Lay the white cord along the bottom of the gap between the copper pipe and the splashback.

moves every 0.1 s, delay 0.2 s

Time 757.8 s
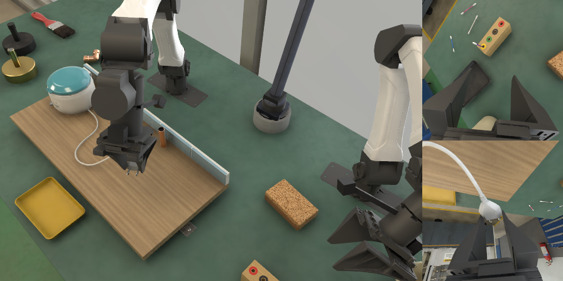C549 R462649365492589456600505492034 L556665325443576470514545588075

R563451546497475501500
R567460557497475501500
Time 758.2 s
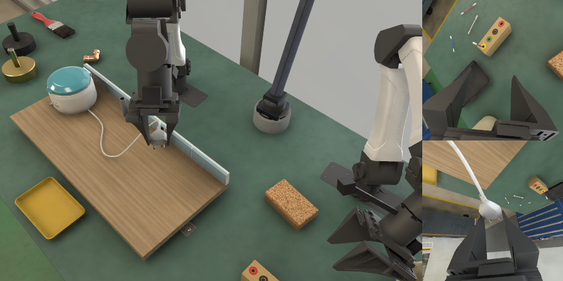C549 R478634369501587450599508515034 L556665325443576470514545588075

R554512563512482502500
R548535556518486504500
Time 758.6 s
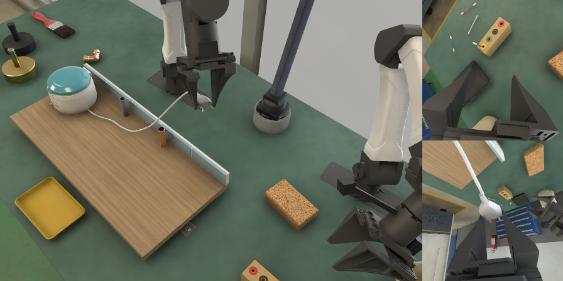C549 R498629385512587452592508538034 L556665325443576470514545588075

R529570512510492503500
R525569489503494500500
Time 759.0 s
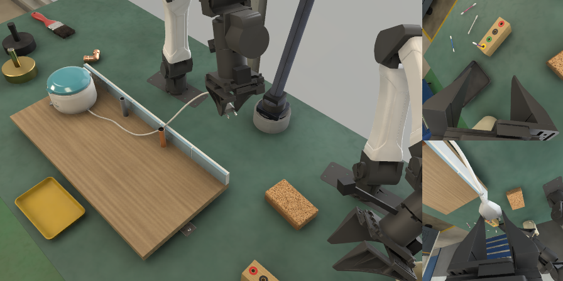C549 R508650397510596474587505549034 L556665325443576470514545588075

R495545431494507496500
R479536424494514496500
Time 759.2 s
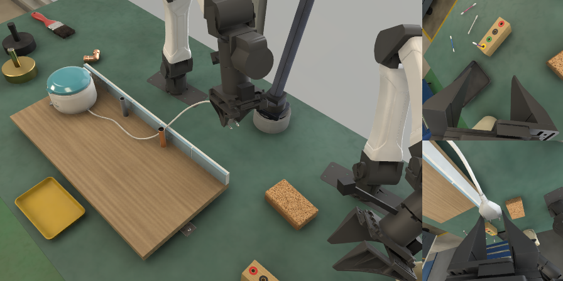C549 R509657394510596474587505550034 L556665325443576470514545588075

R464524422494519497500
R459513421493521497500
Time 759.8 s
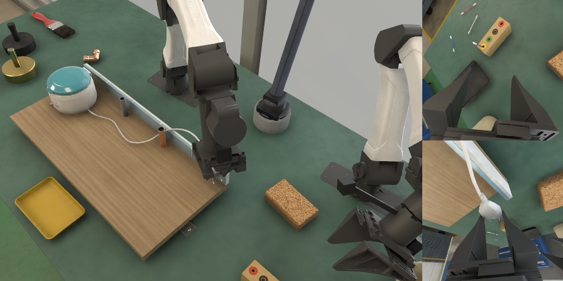C549 R498669368506595469595504531034 L556665325443576470514545588075

R433518467499517501500
R435516475499514501500
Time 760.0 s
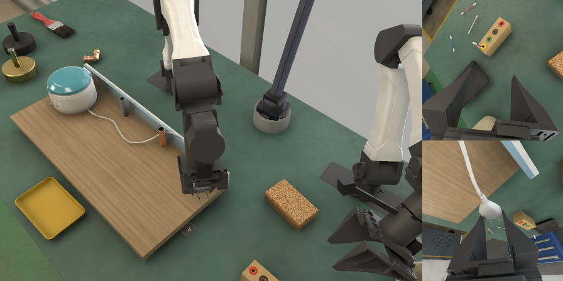C549 R490671360503594467598504520034 L556665325443576470514545588075

R442516479499510501500
R451519483499506501500
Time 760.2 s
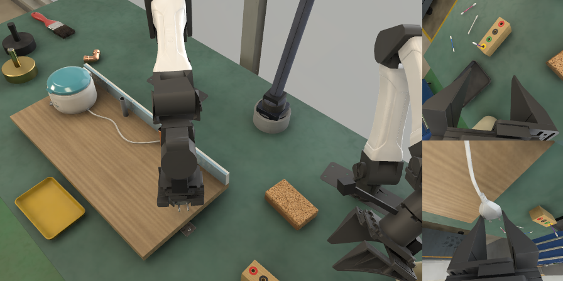C549 R480673355500594467599504511034 L556665325443576470514545588075

R463523485
R474527487499500501500
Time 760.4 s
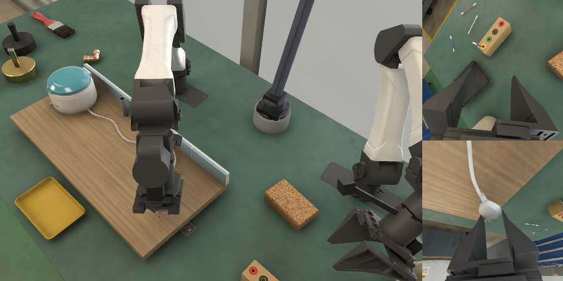C549 R469675353497594467600504502034 L556665325443576470514545588075

R484527487
R491527488
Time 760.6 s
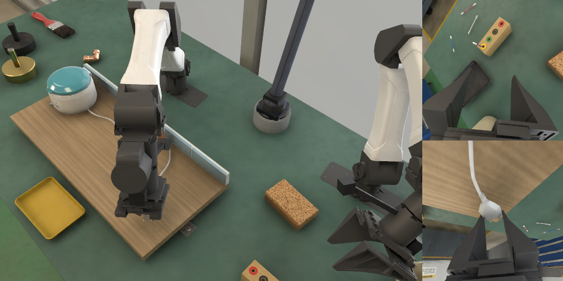C549 R464677352496595468600505500034 L556665325443576470514545588075

R495527490
R496529493500499499500
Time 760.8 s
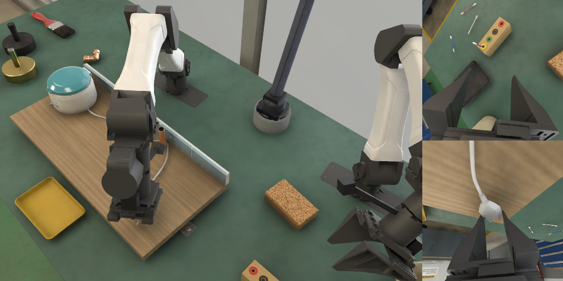C549 R461679351495594467600505500034 L556665325443576470514545588075

R496528494
R497526495
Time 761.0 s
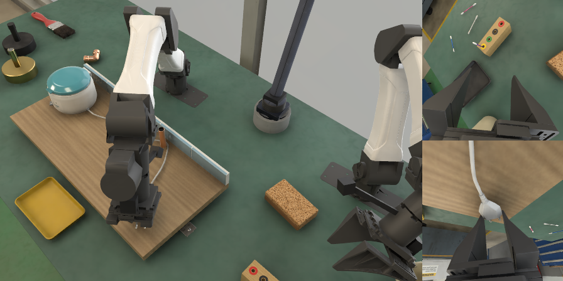C549 R461681350495594466600506501034 L556665325443576470514545588075

R497522496
hold
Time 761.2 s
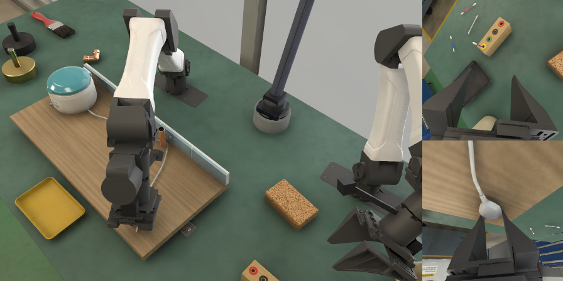C549 R461683350495594466600506501034 L556665325443576470514545588075

hold
R497519496501500500521
R497514496501500500524
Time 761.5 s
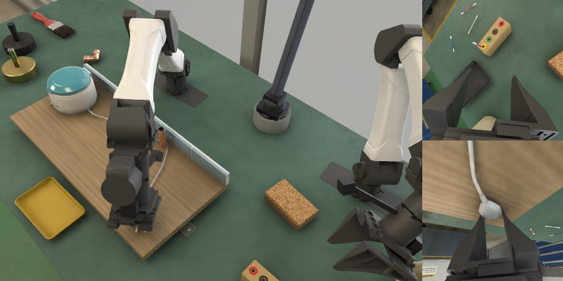C549 R461683350495594466600505501034 L556665325443576470514545588075

R502505496501499498500
R505492496501499498503
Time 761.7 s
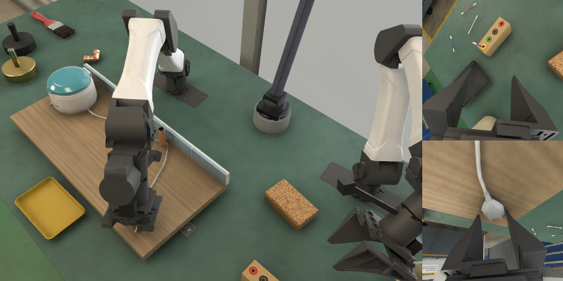C549 R459683350493594466600507500056 L556665325443576470514545588075

R504477497
R503462500501499498500
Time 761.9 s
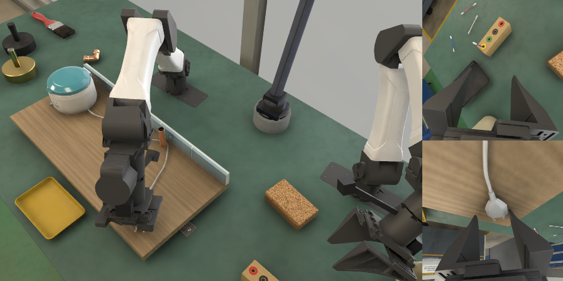C549 R459682350494594466600507500061 L556665325443576470514545588075

R502454506500499498500
R500455513501499498504
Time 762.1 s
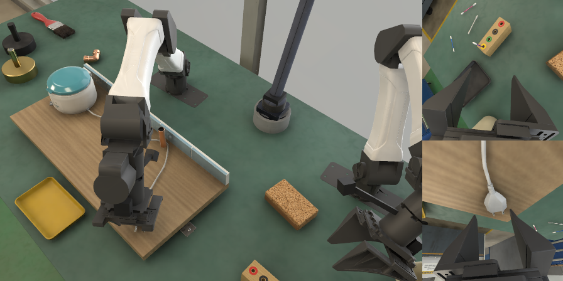C549 R459679348494593464600507500061 L556665325443576470514545588075

R499461520502499498500
R499462521502499499500
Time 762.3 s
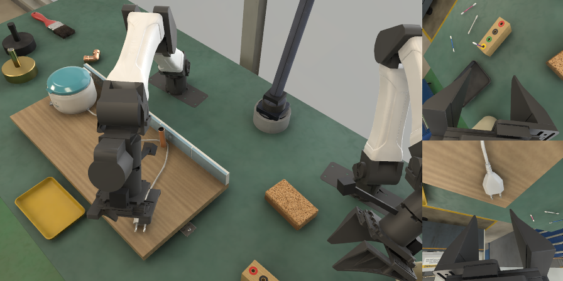C549 R459671346493592461600507500065 L556665325443576470514545588075

R499465517500499499500
hold
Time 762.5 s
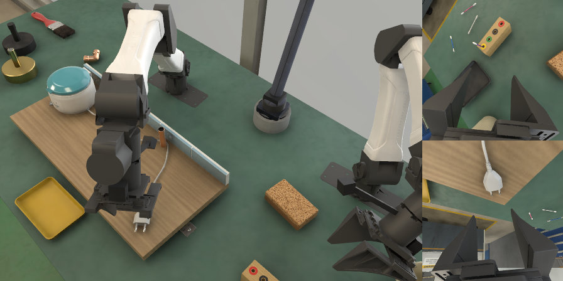C549 R458668348494593463600506500065 L556665325443576470514545588075

R498472509
hold
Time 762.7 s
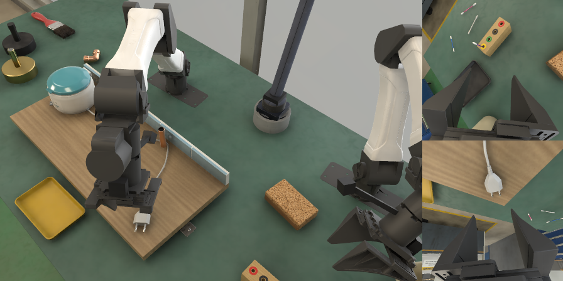C549 R459666350494593464600506500065 L556665325443576470514545588075

hold
hold
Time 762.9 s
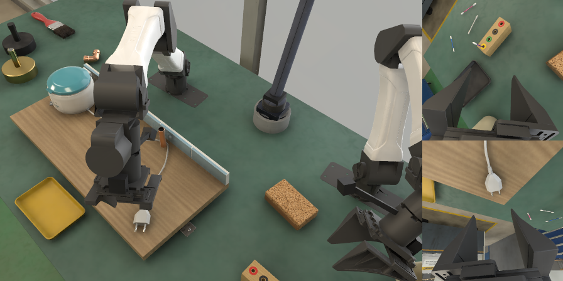C549 R459665350494593464600506500065 L556665325443576470514545588075

hold
hold
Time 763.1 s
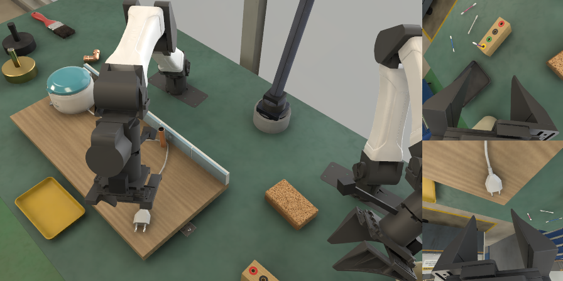C549 R459665351494593465600506500065 L556665325443576470514545588075

hold
hold
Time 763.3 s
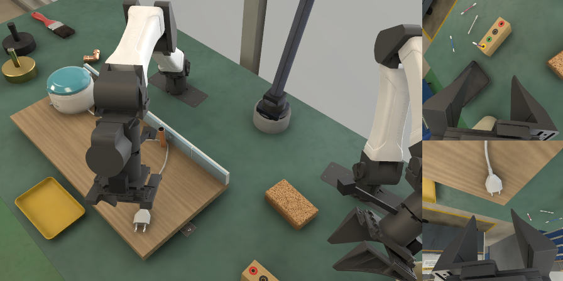C549 R459665351494594465600506500065 L556665325443576470514545588075

hold
hold
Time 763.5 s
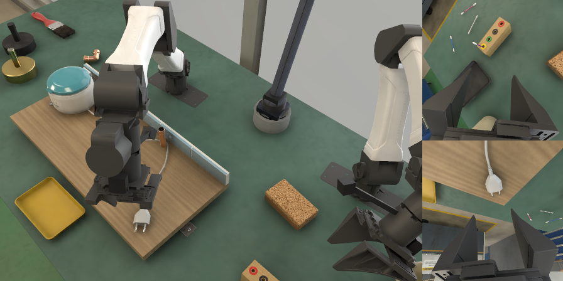C549 R459665351494594465600506500065 L556665325443576470514545588075

hold
hold
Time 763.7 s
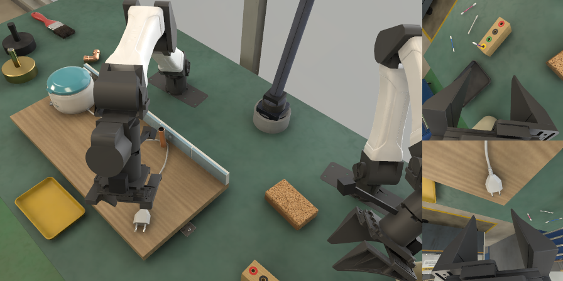C549 R459665351494594465600506500065 L556665325443576470514545588075

done
